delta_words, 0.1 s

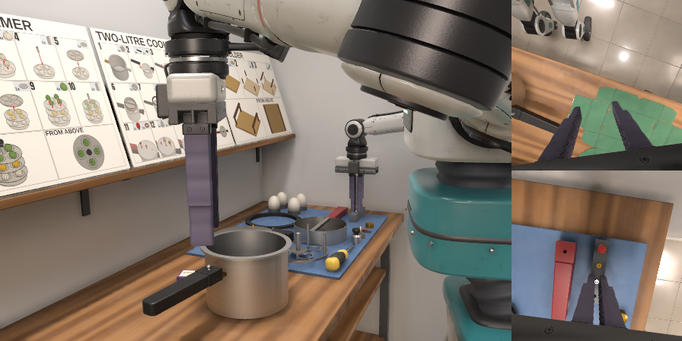R 319 367 1418, 0 100 1, 89 0 -46, 8. L -61 143 491, 0 100 0, 0 0 -100, 55. Base. Camera 412, 0 16 99, 100 3 0

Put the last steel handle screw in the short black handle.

R up 5 close 8 B500500500
